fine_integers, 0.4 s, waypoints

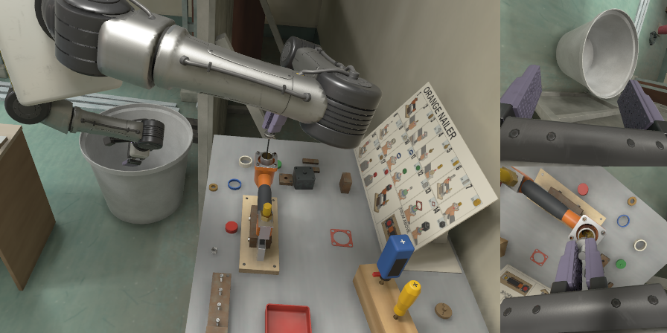R 414 -180 299, -36 -9 -93, -26 97 0, 9. L 161 236 -11, -25 65 -72, 38 75 54, 94. Base. Camera -57 -832 891, 40 62 -67, 87 -48 8
41378,-17966,29872,3635,-27398,640,874,16123,23585,-1077,-3951,-25871,-9140,9400,0,0,0

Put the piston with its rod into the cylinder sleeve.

41370,-17963,28822,3641,-27397,646,11,16130,23581,-1085,-3950,-25872,-9140,9400,1,7,1
